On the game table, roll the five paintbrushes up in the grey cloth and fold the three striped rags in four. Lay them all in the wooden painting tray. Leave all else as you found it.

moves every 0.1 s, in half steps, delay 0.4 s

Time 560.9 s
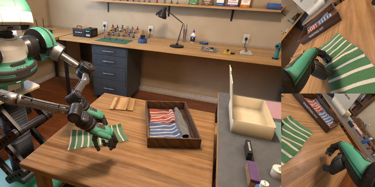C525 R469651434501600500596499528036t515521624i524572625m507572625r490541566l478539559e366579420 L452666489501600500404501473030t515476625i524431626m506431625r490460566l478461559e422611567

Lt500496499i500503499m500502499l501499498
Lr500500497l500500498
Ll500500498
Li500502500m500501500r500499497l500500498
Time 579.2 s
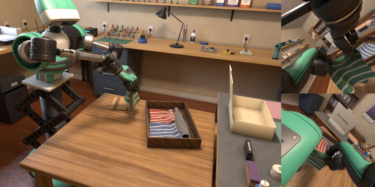C525 R495622522511599504599489500001t516540623i524556624m506556624r490543556l478542551e408554461 L494618545556583500417556500000t515458622i524444625m506444624r490457556l478459551e463593629

L498498499
Re499506498 Le504506499
hold
Re499512496 Le507514498
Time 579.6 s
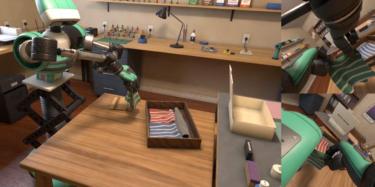C525 R495622522511599503599489500001t516540623i524556624m506556624r490543556l478542551e409554461 L494618545556583500417556499000t515458622i524444625m506444624r490457556l478459551e464593629

Re499510496 Le507512498
R498500499e499514496 Le509516498
Re499512496 L500494500e509512496
Re499514496 Le509516496
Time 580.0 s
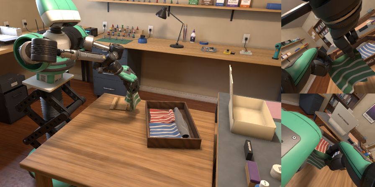C525 R495622522511599503599489500001t516540623i524556624m506556624r490543556l478542551e408555461 L494618545556583500417556500000t515458622i524444625m506444624r490457556l478459551e464594629

Re499516496 Le509516496
Re499516496 Le510516495
Re499518496 Le512518495
Re500520494 Le512520495
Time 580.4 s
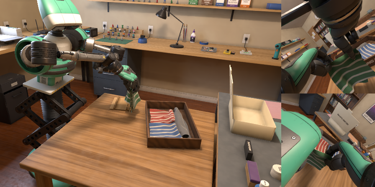C525 R495622522511599504599489500001t516540623i524556624m506556624r490543556l478542551e408557460 L494618545556583500417556499000t515458622i524444625m506444624r490457556l478459551e466597628

Re502522494 Le512520493
Re501520496 Le514514494
Re501522496 Le518492495
Re501520496 Le521460498
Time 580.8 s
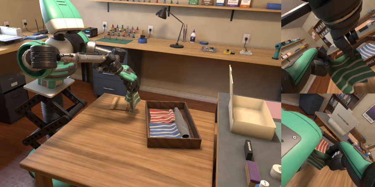C525 R495622522511599504599489500001t516540623i524556624m506556624r490543556l478542551e408561459 L494618545556583500417556499000t515458622i524444625m506444624r490457556l478459551e468601627

Re501520496 Le520452497
Re503522497 L499500502e515460498
Re503522497 L499500502e511472497
Re503520497 Le509478496
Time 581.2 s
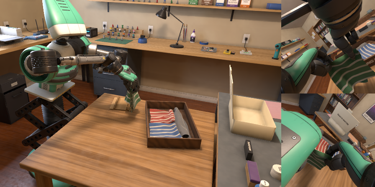C525 R495622522511599503599489500001t516540623i524556624m506556624r490543556l478542551e408565458 L494618545556583500417556500000t515458622i524444625m506444624r490457556l478459551e471603626

Re503520497 Le507484496
R500500500e503520497 Le505488497
Re503516497 L500500500e505490497
Re502514499 Le505492497
